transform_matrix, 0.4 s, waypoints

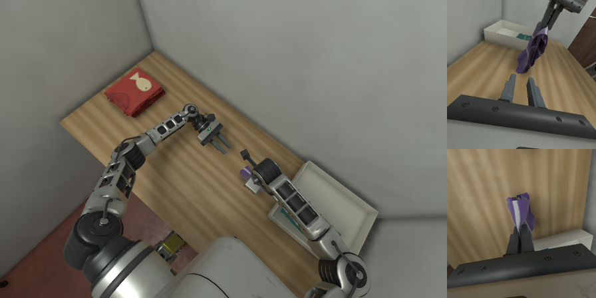R 454 22 917, 13 0 -99, 99 0 13, 4. L 495 194 863, 0 -95 -31, -100 0 0, 24. Base. Camera 224 61 1653, 31 16 -94, 63 -77 8
right matrix: 0.001 0.992 0.126 0.454 1.000 -0.002 0.003 0.022 0.003 0.126 -0.992 0.917; gripper: 0.004
left matrix: 0.004 -1.000 0.000 0.495 -0.313 -0.001 -0.950 0.194 0.950 0.004 -0.313 0.863; gripper: 0.024
base: 0.000 0.000 0.000

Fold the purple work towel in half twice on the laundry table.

right matrix: 0.001 0.992 0.125 0.430 1.000 -0.001 0.002 0.022 0.002 0.125 -0.992 0.908
